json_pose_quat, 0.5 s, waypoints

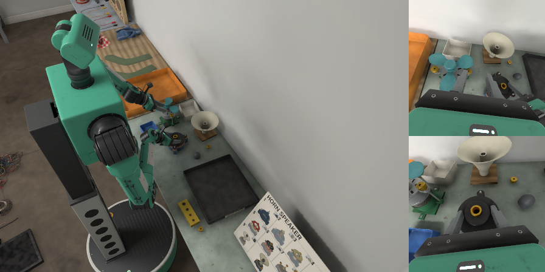R 424 149 870, 75 20 -64, 26 -96 0, 66. L 423 288 996, 74 -13 -66, -12 -99 6, 44. Base. Camera 32 -954 2183, 31 59 -75, 88 -47 0
{"right": {"position": [0.424, 0.149, 0.870], "rotation": [0.055, -0.896, -0.120, -0.423], "gripper": 0.066}, "left": {"position": [0.423, 0.288, 0.996], "rotation": [0.052, 0.910, -0.045, 0.408], "gripper": 0.044}, "base": [0.000, 0.000, 0.000]}

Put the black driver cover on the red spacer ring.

{"right": {"position": [0.424, 0.149, 0.871]}, "left": {"position": [0.395, 0.276, 0.994], "rotation": [0.076, 0.929, 0.029, 0.361]}}
